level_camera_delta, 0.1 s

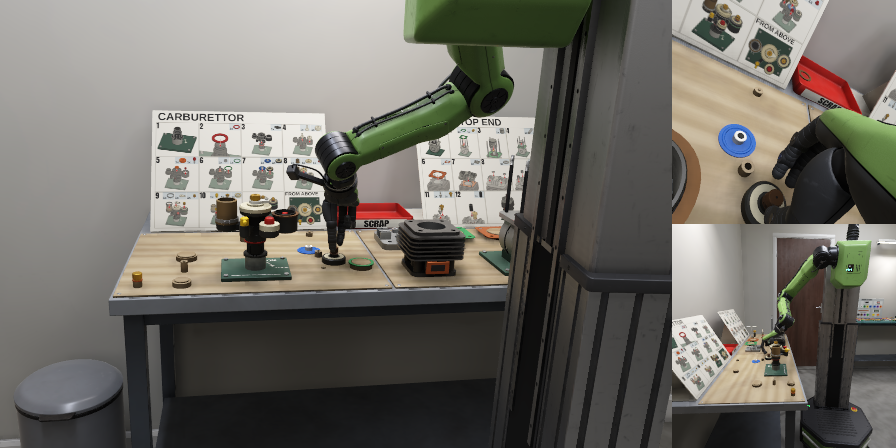R 10 371 1183, 0 100 1, 16 -1 99, 26, tips 15 26 124, 24 67 125, 6 67 125, -10 40 65. Base. Camera 414, 1 27 96, 100 -4 0

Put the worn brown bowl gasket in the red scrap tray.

R500472500505500501501t500500500i500500500m500500500r500500500 B500500500
